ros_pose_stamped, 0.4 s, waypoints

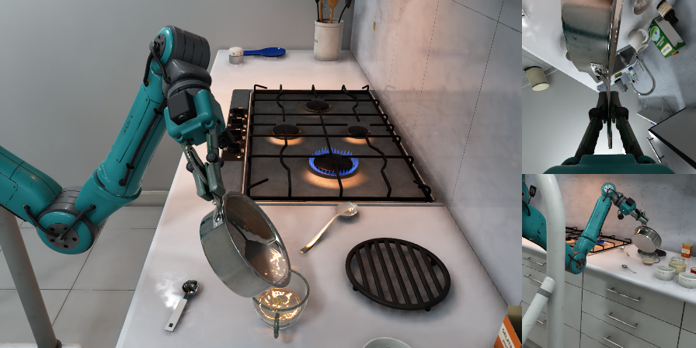R 922 -201 1151, 26 -82 -52, 89 -1 45, 5. Camera 993 -703 1462, -1 86 -50, 100 1 0
pose: {position: {x: 0.9224, y: -0.2015, z: 1.1514}, orientation: {x: 0.689, y: 0.534, z: -0.171, w: 0.460}}
gripper: {position: 0.0047}

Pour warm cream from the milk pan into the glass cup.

pose: {position: {x: 0.9223, y: -0.2013, z: 1.1521}, orientation: {x: 0.689, y: 0.533, z: -0.169, w: 0.461}}
gripper: {position: 0.0004}
